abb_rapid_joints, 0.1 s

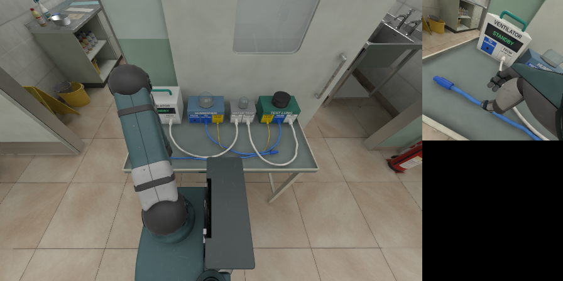R joints 72 47 136 -45 24, 219 -396 80, 27 -3 -96, -1 -100 3, 34, tips 15 22 124, 24 71 125, 6 71 125. Torso joints 763. Base. Head -90 54. Camera -62 100 885, 0 -58 -81, -100 0 0
MoveAbsJ [71.7,47.3,136.2,-44.6,24.2], vmax, fine, tool0;
g_MoveTo 34.1;
Set_thumb [15.4,22.3,124.4];
Set_index [23.6,71.2,125.2];
Set_middle [6.1,71.5,125.0];
Set_torso [762.9];
Set_base [0.0,0.0,0.0];
Set_head [-90.0,54.4];

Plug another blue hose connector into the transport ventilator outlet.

MoveAbsJ [71.8,47.2,136.2,-44.5,24.1], vmax, fine, tool0;
g_MoveTo 34.2;
Set_thumb [15.5,22.3,124.4];
Set_index [23.6,71.7,125.3];
Set_middle [6.9,71.1,125.5];
Set_base [49.1,0.0,0.1];
Set_head [-89.8,54.4];
